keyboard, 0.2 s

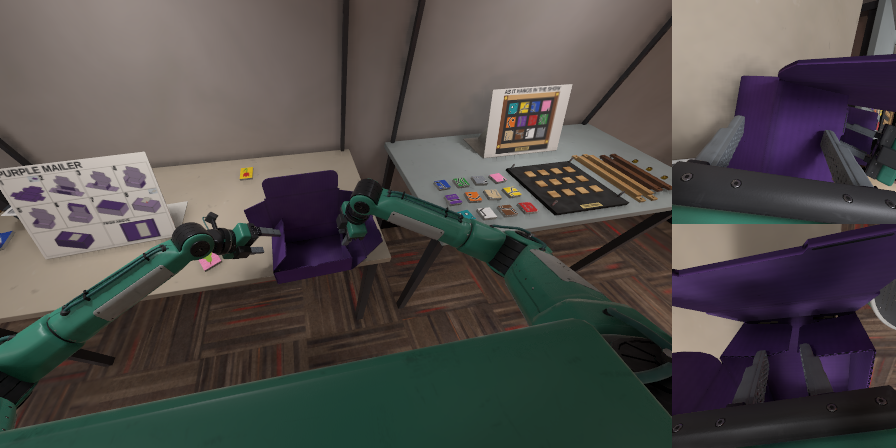R 27 590 446, -24 96 12, 21 18 -96, 35. L -209 562 403, 58 67 46, 68 -71 17, 84. Base. Camera 1449, 0 76 65, 100 0 0

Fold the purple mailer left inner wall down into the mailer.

R> z3 L> d13 f11 w2 i3 q3
